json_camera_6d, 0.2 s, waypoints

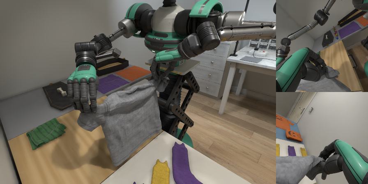R -129 47 456, 11 99 4, 12 3 -99, 0, tips 16 43 122, 20 57 125, 4 58 124, -13 53 122, -27 56 110. L 89 -61 619, -17 78 60, 84 44 -33, 0, tips 15 -44 122, 22 -57 125, 4 -54 124, -12 -51 122, -28 -53 109. Base. Camera 1330, -5 -87 -50
{"right": {"position": [-0.129, 0.047, 0.456], "rotation": [0.987, -0.117, 0.113, 0.117, 0.030, -0.993], "gripper": 0.000, "thumb": [0.016, 0.043, 0.122], "index": [0.020, 0.057, 0.125], "middle": [0.004, 0.058, 0.124], "ring": [-0.013, 0.053, 0.122], "little": [-0.027, 0.056, 0.110]}, "left": {"position": [0.089, -0.061, 0.619], "rotation": [0.519, -0.446, 0.729, 0.838, 0.435, -0.329], "gripper": 0.000, "thumb": [0.015, -0.044, 0.122], "index": [0.022, -0.057, 0.125], "middle": [0.004, -0.054, 0.124], "ring": [-0.012, -0.051, 0.122], "little": [-0.028, -0.053, 0.109]}, "base": [0.000, 0.000, 0.000]}

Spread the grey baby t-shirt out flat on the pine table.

{"right": {"position": [-0.133, 0.066, 0.473], "rotation": [0.977, -0.142, 0.159, 0.169, 0.064, -0.983], "gripper": 0.000, "thumb": [0.017, 0.051, 0.119], "index": [0.021, 0.050, 0.123], "middle": [0.004, 0.056, 0.123], "ring": [-0.013, 0.054, 0.122], "little": [-0.027, 0.056, 0.110]}, "left": {"position": [0.085, -0.044, 0.641], "rotation": [0.457, -0.463, 0.760, 0.881, 0.356, -0.312], "gripper": 0.000, "thumb": [0.017, -0.055, 0.118], "index": [0.020, -0.047, 0.122], "middle": [0.004, -0.053, 0.123], "ring": [-0.012, -0.052, 0.122], "little": [-0.028, -0.054, 0.109]}, "base": [0.000, 0.000, 0.000]}
